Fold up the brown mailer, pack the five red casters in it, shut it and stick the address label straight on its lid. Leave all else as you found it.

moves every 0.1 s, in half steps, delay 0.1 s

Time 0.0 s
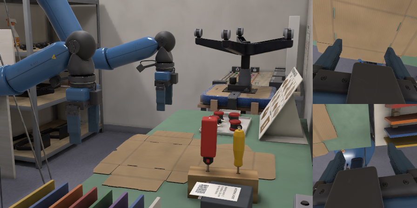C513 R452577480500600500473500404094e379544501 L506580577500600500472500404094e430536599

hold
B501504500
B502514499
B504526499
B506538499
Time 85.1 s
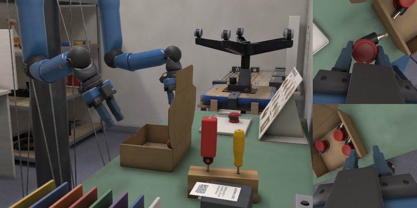C513 R467584536548588495444526421035e387545598 L519593623511595472408499461049e449545687

L444498406488524496500
L444516409491524496500
L446540420495522497500
L451562434497520498500
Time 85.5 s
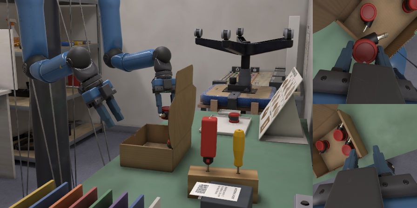C513 R467584536548588495444526421035e387545598 L506594603508593464402500478049e450545684

L464574457498516499500
L478578479498510499500
L486568495
L492554501500502500500
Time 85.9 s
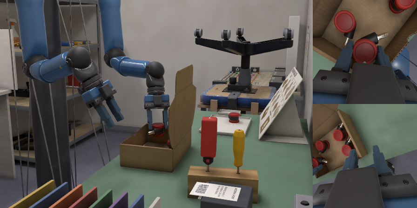C513 R467584536548588495444526421035e387545598 L500609595505593463401500488049e451545682

L496538502
L499524502499500502513
L499512502
hold
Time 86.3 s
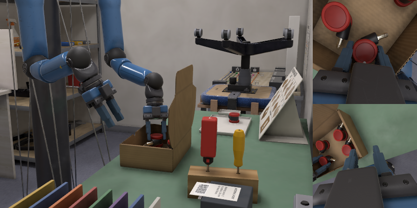C513 R467584536548588495444526421035e387545598 L499618596504593462401500489049e451545681

hold
L499500502
hold
hold
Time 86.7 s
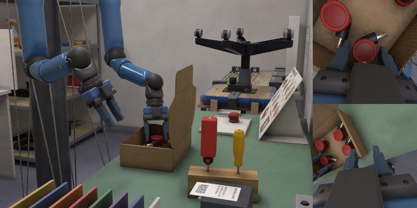C513 R467584536548588495444526421035e387545598 L499618596504593462401500489062e451545681

hold
L501476498501496498500
L504452498500492500500
L506436499498482503500
L508432503498470506510
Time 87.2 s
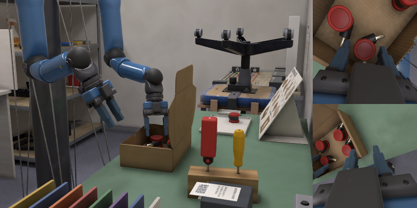C513 R467584536548588495444526421035e387545598 L499611596506592462401499484062e451545682

L510442507497466510500
L512456511496466512500
L513466516495464511500
L512472521496464509500
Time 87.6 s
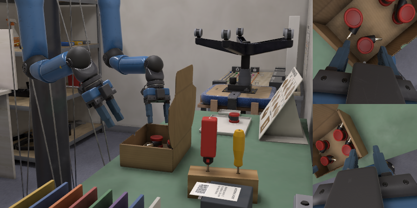C513 R467584536548588495444526421035e387545598 L502598598509592462411491456062e449545685

L514474525497466510500
L516476529496466512500
L518480533496466512500
L519484536497466510500
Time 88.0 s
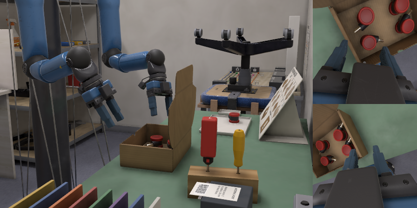C513 R467584536548588495444526421035e387545598 L505594603511592462425483436072e448545687

L522484538496464509500
L522486542496464509500
L522490545497464510500
L525490545497464510500
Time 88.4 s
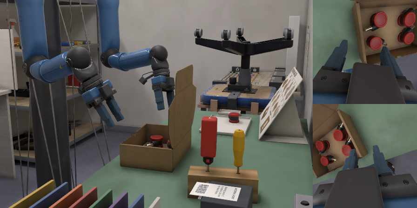C513 R467584536548588495444526421035e387545598 L510591612514592463446476419072e445545690

L528492547496466509500
L527494549496466509500
L527498549499464509500
L530498548497464508500
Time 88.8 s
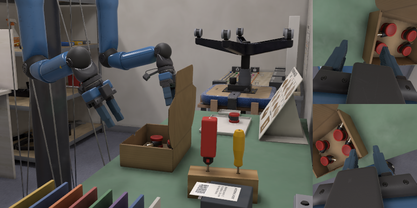C513 R467584536548588495444526421035e387545598 L517589624517592465476470408072e443545691

L532498548496464509500
L534500546496464509500
L532504545494466508500
L533506543494466508500
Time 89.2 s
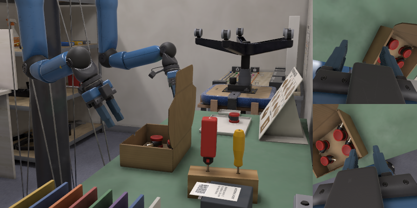C513 R467584536548588495444526421035e387545598 L523589633520592466500466406072e442545691

L536506543494464508500
L537508541494464508500
L538512539494464508500
L539512538494464508500
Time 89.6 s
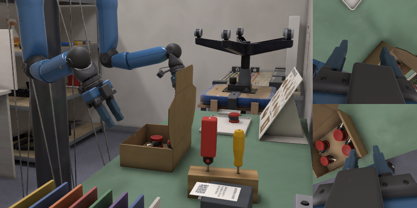C513 R467584536548588495444526421035e387545598 L531591642522592467528462412072e444545690

L542514535493466507500
L543514533493466507500
L541516532491464509500
L542516530491464509500
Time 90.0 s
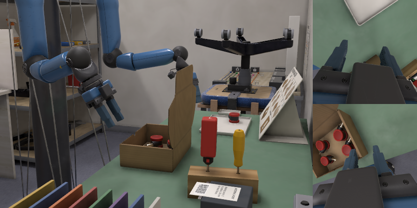C513 R467584536548588495444526421035e387545598 L542595651525591468556459428072e450545688

L541518529491466509500
L541518529490466507500
L542516527490466507500
L543516526490466507500
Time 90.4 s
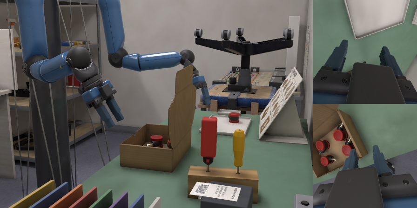C513 R467584536548588495444526421035e387545598 L551599657527591468575459448072e456545688

L543516526490466507500
L540516526491466509500
L540514526490466507500
L539514525490466507500
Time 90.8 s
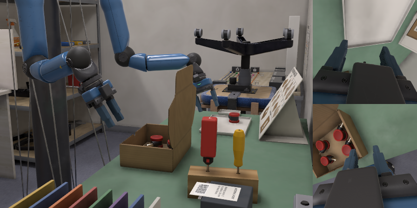C513 R467584536548588495444526421035e387545598 L560602662529590469587461470072e462544688

L539512525490466507500
L539510525490466507500
L536508525489466509500
L534506524489466509500
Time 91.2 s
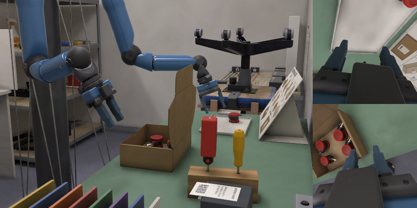C513 R467584536548588495444526421035e387545598 L568605667532590469594466497072e470542688

L534506524490466507500
L533506526490466507500
L533504526487466508500
L533504523487466508500
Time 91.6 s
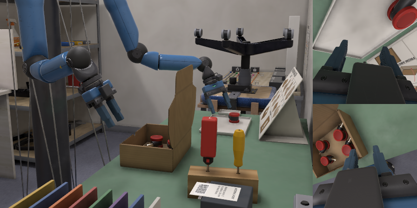C513 R467584536548588495444526421035e387545598 L576606673534589470593473525072e477540689

L531504525490466507500
L531502525490466507500
L531502525487466508500
L529504525487468508500
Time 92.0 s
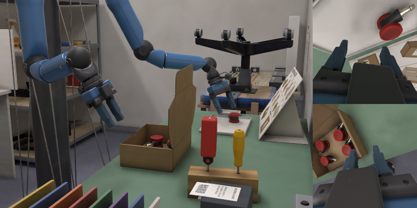C513 R467584536548588495444526421035e387545598 L583607678536589471584483551072e484537691

L524502522491472506500
L518500516494478505500
L510500510496488502500
hold
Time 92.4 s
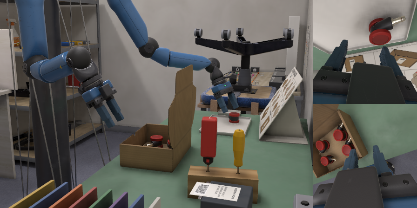C513 R467584536548588495444526421035e387545598 L589608682537588472573491567072e490534693

hold
hold
L505502506496492502500
L512506514492482504500
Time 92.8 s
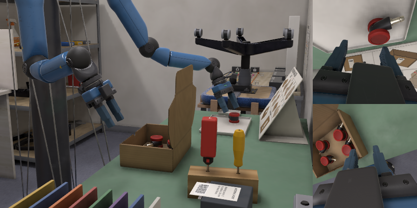C513 R467584536548588495444526421035e387545598 L589608683538588471572492569072e491533693

L519510521489474505500
L523516523489470505500
L519530521492474501500
L514542515496480499500
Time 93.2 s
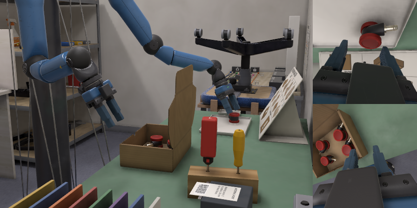C513 R467584536548588495444526421035e387545598 L594613687541587473556500583072e497529695

L504536508498488499500
L500524503
hold
L500502500
